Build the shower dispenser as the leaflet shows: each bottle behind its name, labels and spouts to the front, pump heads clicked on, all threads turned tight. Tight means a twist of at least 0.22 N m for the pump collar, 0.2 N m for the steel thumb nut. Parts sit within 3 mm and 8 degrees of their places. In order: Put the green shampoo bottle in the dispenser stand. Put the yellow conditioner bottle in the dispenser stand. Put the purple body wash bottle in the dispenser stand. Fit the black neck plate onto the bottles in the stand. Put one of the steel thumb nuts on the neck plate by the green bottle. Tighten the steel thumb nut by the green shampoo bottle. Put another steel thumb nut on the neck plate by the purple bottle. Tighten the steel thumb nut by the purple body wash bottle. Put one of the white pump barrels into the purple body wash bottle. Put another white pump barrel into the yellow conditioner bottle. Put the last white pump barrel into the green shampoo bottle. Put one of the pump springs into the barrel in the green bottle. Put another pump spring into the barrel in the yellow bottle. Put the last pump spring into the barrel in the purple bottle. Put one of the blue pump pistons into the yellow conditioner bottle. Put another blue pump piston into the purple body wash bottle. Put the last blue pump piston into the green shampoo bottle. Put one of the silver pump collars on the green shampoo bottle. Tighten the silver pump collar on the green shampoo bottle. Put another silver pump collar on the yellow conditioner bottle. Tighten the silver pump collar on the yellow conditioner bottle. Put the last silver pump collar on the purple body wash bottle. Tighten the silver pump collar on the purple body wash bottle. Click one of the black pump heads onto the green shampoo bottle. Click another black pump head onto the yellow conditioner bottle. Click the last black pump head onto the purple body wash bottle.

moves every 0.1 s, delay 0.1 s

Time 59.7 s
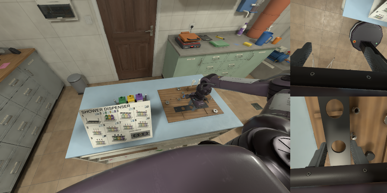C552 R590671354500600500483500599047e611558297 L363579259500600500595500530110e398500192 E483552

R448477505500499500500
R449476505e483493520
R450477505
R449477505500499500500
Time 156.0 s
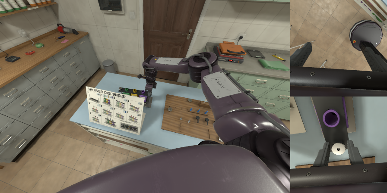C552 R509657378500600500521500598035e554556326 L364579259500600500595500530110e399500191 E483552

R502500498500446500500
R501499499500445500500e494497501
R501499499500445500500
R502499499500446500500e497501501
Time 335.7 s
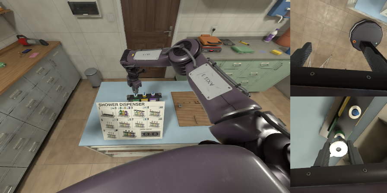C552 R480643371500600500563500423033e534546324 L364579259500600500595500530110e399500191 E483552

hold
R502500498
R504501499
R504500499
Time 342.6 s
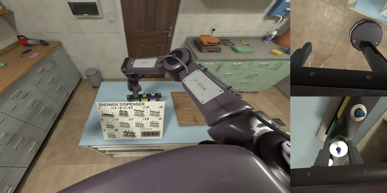C552 R480653371501600500563500423033e530553324 L364579259500600500595500530110e399500192 E483552

hold
hold
hold
R502500498500502500500
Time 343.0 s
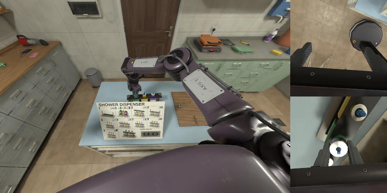C552 R480653371500600500563500423033e531553323 L364579259500600500595500530110e399500191 E483552

R503501499500509500500
R503501500500515501500
R501501499500517501500
R501502499500518500500
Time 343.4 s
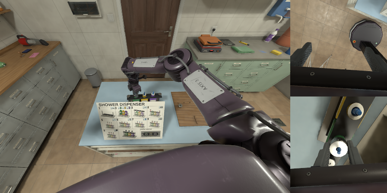C552 R480654371500600500553500415033e531553324 L364579259500600500595500530110e399500191 E483552

R501502498500518500500
R500502497500518500500
R501501497500519501500
R502502497500519501500
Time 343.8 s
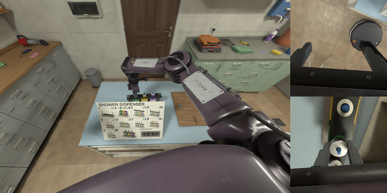C552 R480654371501600500528500404033e531555323 L364579259500600500595500530110e399500191 E483552

R503502497500518501500
R503501497500515500500
R503501498500501500500
R502502499500488500500
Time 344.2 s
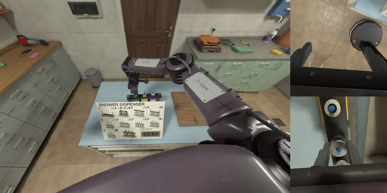C552 R480654370500600500502500400033e533556324 L364579259500600500595500530110e399500191 E483552

R502502500500483500500
R502501500499481500500
R501500500500481500500
R500499500500482501500
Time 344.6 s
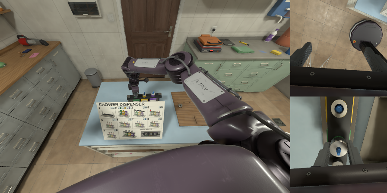C552 R481654371500600500525500403033e532556324 L364579259500600500595500530110e399500191 E483552

R501499499500482500500
R501499498500482500500
R501500498500482500500
R502501498500484500500
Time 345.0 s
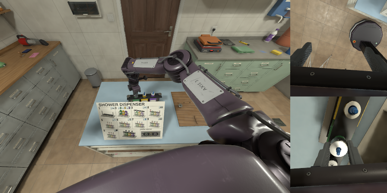C552 R480654371500600500551500414033e531554323 L364579259500600500595500530110e399500191 E483552

R502500498500491500500
hold
hold
R502499498500504501500
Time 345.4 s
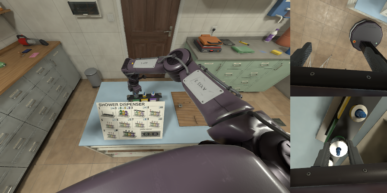C552 R480655371500600500563500422033e531553323 L364579259500600500595500530110e399500191 E483552

R501499498500523501500
R502500498500543500500
R502500498500552500500
R502500498500553500500
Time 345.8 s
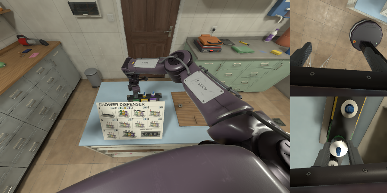C552 R480655370500600500523500403033e532557324 L364579259500600500595500530110e399500191 E483552

R502500499500553500500
R501500498500553500500
R501499498500553500500
R501499498500554500500e496506497
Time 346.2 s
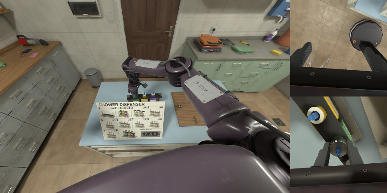C552 R480655370500600500454500411033e532560323 L364579259500600500595500530110e399500191 E483552

R501499498500554501500e497501499
R501498498500554501500
R501499498500554500500e495502498
R501499498500553500500e494499498
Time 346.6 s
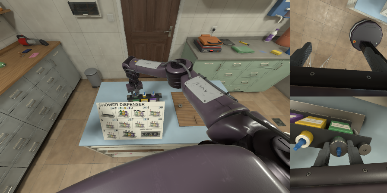C552 R480655370500600500403500474033e533563323 L364579259500600500595500530110e399500191 E483552

R501498498500553501500e496500500
R501499498500554501500
R501499498500554500500e494502498
R501499498500554500500e493499498
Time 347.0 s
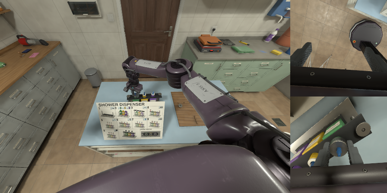C552 R480655370500600500415500553033e533563323 L364579259500600500595500530110e399500191 E483552

R501499498500554501500e496500500
R501499498500554501500
R501499498500554500500e494502498
R501499499500554501500
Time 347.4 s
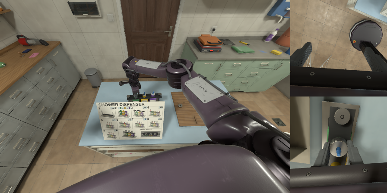C552 R480655370500600500493500600033e533562323 L364579259500600500595500530110e399500191 E483552

R501499499500553501500e496501499
R501499498500554501500e495498500
R501498498500554501500
R501499499500554501500e496503499
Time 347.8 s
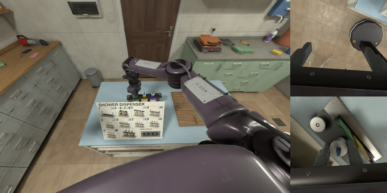C552 R480656370500600501568499573033e533563323 L364579259500600500595500530110e399500191 E483552

R501499499500554501500e494499500
R501498498500554501510
R501499498500554501509
R501499499500550501500
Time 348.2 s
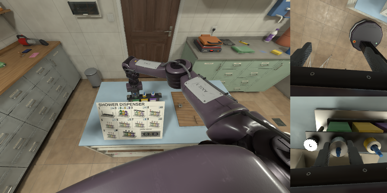C552 R480655370500600500600500510033e533563323 L364579259500600500595500530110e399500191 E483552

R501499498500531501500
R501499498500511501500
hold
hold
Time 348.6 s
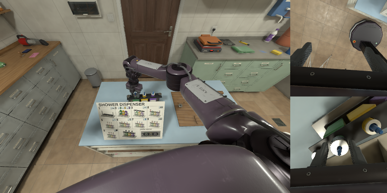C552 R480655370500600500592500462042e533566323 L364579259500600500595500530110e399500191 E483552

R503499499
hold
hold
hold
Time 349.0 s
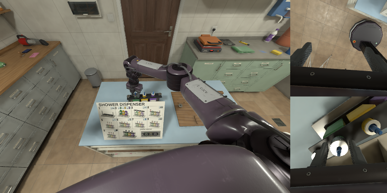C552 R480655370500600500593500462042e533566323 L364579259500600500595500530110e399500191 E483552

hold
hold
hold
R503499498
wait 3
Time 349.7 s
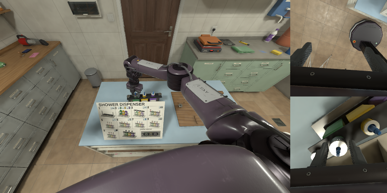C552 R481655370500600500593500462042e534566323 L364579259500600500595500530110e399500191 E483552

R501499498500477500500e493494499
R501499499500453500500
R502499499500446500500
R502499498500446500500
